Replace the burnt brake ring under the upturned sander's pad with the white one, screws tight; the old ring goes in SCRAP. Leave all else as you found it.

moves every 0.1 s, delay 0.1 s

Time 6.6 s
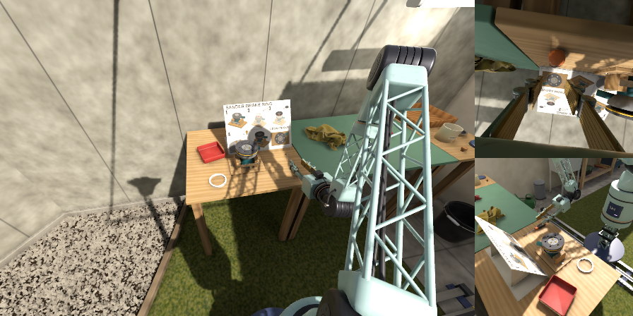C542 R582676434484526595401500484054e612543390

R501518500
R501523500500499500500
R501522501
R501517500
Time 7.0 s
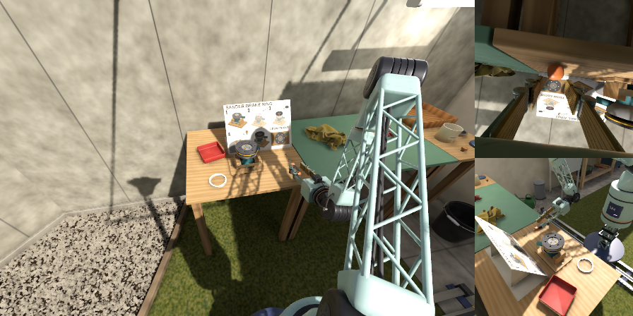C542 R582683434484526595401500483054e614550392

R501512500
R501508500
R500503500
hold
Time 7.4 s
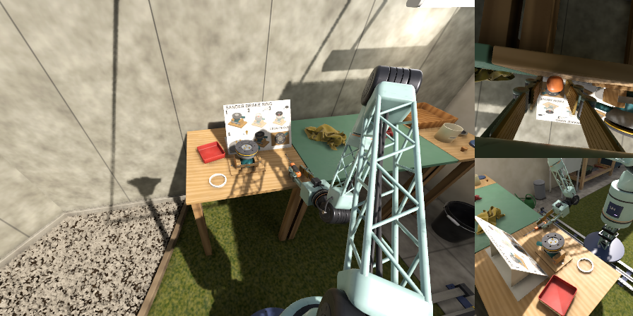C542 R583688434483526595401500483054e616557394

R500500500500500500460
R500500500500500500460
R500500500500500500460
hold
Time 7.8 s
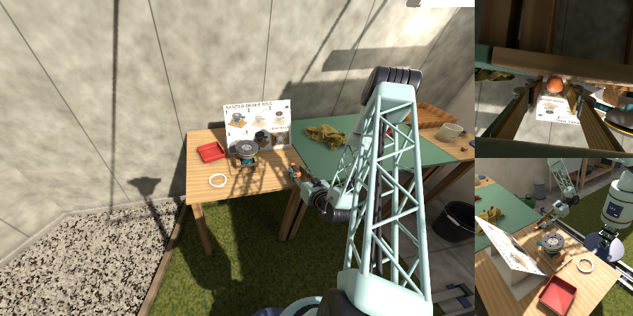C542 R582688434483526595401500483049e616557394

R500500500500500500460
R500500500500500500490
R500500500500500500490
R500500500500500500490
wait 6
R500501500
hold
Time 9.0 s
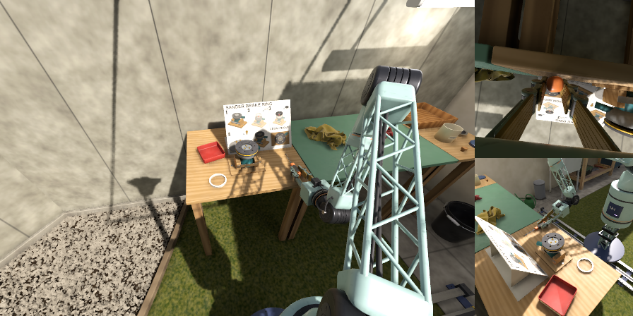C542 R582688434483526595401500483032e616557394

hold
R500495500
R499487500500499501500
R495474501501494505500
